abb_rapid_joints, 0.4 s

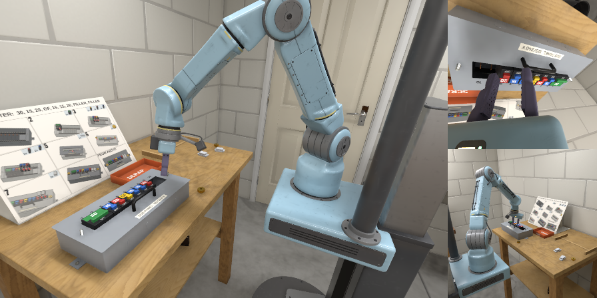R joints -56 33 -31 109 32 51 -51, 458 311 1035, 0 25 -97, -57 80 21, 34. Torso joints 595. Camera 104 747 1325, 35 -86 -37, -91 -40 6
MoveAbsJ [-56.2,33.2,-31.2,109.0,31.5,50.5,-51.5], vmax, fine, tool0;
g_MoveTo 34.4;
Set_torso [594.7];

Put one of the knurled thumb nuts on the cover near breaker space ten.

MoveAbsJ [-51.5,31.2,-32.6,114.2,40.6,55.8,-40.4], vmax, fine, tool0;
